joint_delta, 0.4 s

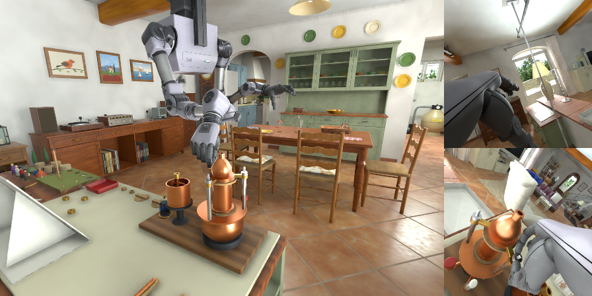R joints 22 0 71 -34 -75 65, 568 -358 243, 0 -1 -100, 49 -87 1, 6, tips 17 30 109, 22 58 109, 5 45 64, -12 42 57, -28 40 52. L joints -20 6 135 11 -35 12, 457 249 426, 66 -26 -71, -75 -13 -65, 96, tips 15 12 123, 26 -105 124, 5 -106 125, -16 -106 122, -40 -102 103. Torso joints 706. Base. Camera 1056 -781 467, -69 68 -25, 70 71 -1

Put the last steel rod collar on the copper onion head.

R499500484498514510494t500505498i500496498m500500500r500500500l500500500 B500500500
